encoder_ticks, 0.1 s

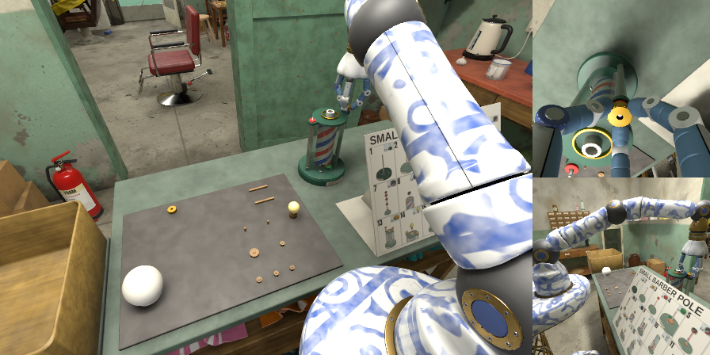R joints 18 61 -48 49 41 83 131, 557 -365 225, 0 0 -100, -100 6 0, 18, tips 0 -18 146, 13 8 146, -16 8 146. Torso joints 591. Base. Camera 113 249 589, 61 -44 -66, -59 -80 -1
2254,2745,1498,2611,2518,2988,3534,18,0,-18,146,13,8,146,-16,8,146,591,0,0,2048

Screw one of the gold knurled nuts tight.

2242,2754,1460,2609,2548,3000,3826,4,0,-3,139,-2,-2,136,1,-4,135,591,0,0,2048
